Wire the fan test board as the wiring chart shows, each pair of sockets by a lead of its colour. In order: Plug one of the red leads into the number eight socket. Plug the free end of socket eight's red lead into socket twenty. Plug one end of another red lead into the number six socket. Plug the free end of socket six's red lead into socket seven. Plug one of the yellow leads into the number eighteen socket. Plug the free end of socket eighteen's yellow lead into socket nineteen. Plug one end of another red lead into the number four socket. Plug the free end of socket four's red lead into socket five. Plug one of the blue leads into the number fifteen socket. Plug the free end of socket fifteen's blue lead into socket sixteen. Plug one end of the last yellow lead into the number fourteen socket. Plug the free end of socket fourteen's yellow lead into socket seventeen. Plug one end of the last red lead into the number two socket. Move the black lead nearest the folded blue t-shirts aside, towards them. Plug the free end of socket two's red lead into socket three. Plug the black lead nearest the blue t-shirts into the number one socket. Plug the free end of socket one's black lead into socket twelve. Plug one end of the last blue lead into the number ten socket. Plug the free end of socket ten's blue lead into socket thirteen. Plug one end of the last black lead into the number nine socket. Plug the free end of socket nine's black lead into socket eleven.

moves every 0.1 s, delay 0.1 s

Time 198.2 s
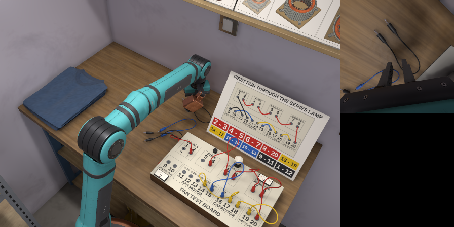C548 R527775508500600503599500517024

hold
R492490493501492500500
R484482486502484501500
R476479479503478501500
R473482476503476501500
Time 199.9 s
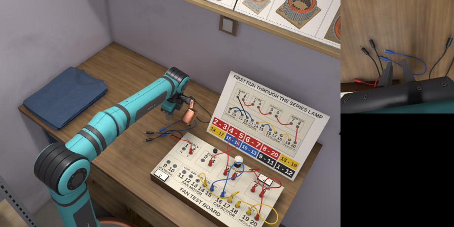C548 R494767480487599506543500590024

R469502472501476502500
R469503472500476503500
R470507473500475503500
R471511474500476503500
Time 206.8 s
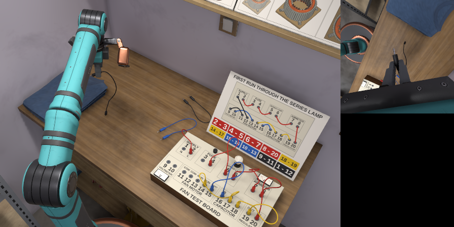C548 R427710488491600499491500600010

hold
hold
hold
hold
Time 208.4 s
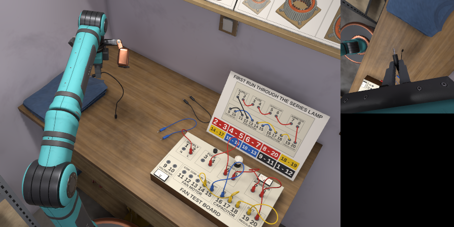C548 R426714487491600499491500600010

R486553475500500504500
R485560473500500504500
R485563473500500504500
R486564473500500504500
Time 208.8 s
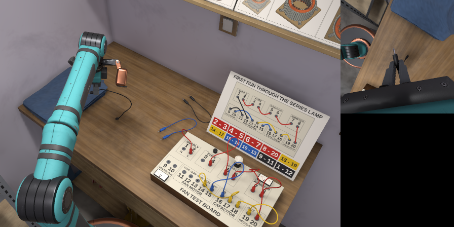C548 R421733479486599499491500600010

R488564474500500504500
R489565475500500504500
R490566477500500504500
R492565479499500504500
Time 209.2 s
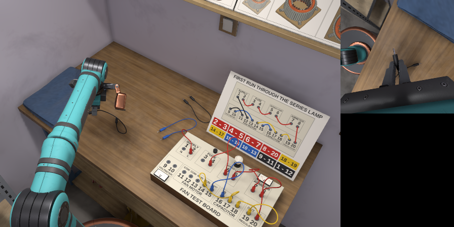C548 R417755471481598498491500600010

R493563481499500504500
R495557485
R496549489500500502500
R497540494500500502500
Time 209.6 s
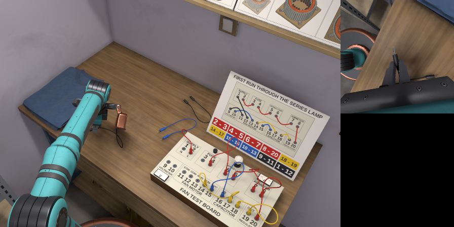C548 R415775466477597497491500600010

R499532497
R500525498
R500519499500500500516
hold
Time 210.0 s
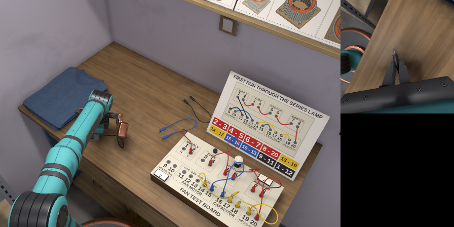C548 R415785465476597497490500600025

R500505499
hold
hold
hold
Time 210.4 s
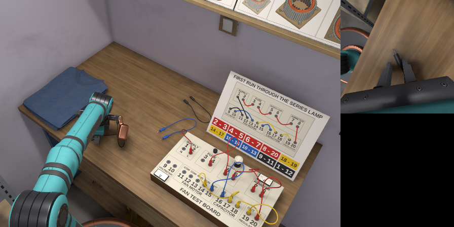C548 R415787465476597497490501600026

hold
hold
hold
hold
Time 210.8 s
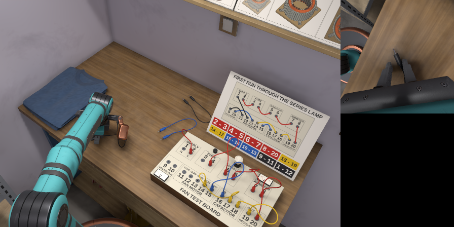C548 R415787465476597497490500600026

R501490499
R501481499
R501470499501498500500
R502462499501496500500
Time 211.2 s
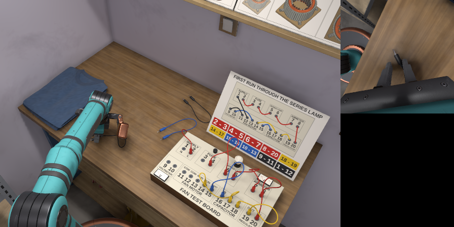C548 R415782465476597497490500599026

R508453499500492499500
R517446499500488499500
R532447500500485499500
R546452500500484499500
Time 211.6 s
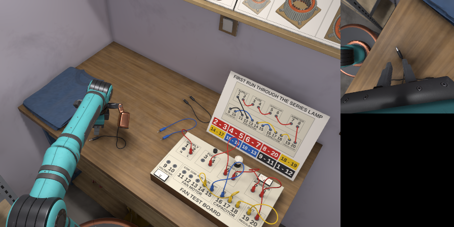C548 R419768465477597496481500598026

R558461501500483499500
R565468501500483498500
R569476500500483498500
R571481500501483498500
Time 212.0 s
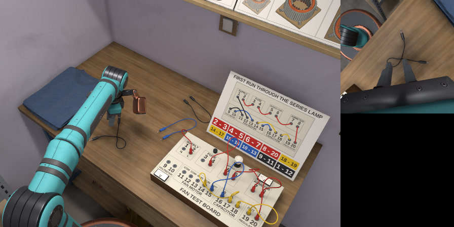C548 R440754465480598491460500592026

R572487499501483498500
R573492499501483498500
R574497498500483498500
R574502498500483498500
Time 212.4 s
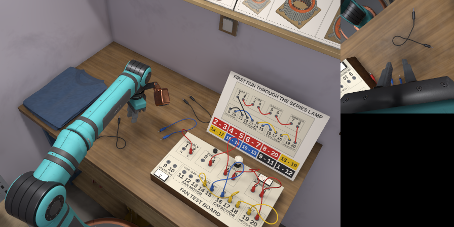C548 R461751465483598490445499584026

R574506497500483498500
R572509497501483498500
R568514497501483498500
R562518498501485498500
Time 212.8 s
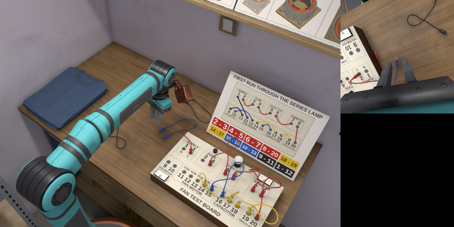C548 R488753464486598487428499570026

R551522498501488498500
R538523499500491499500
R523517499500495499500
hold
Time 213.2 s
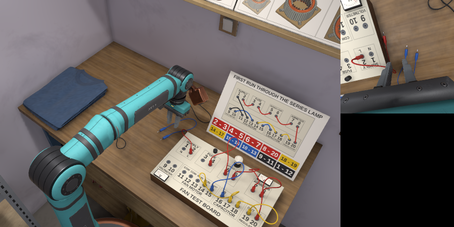C548 R502760464489598486421500561026

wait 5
R498499499
hold
hold
hold
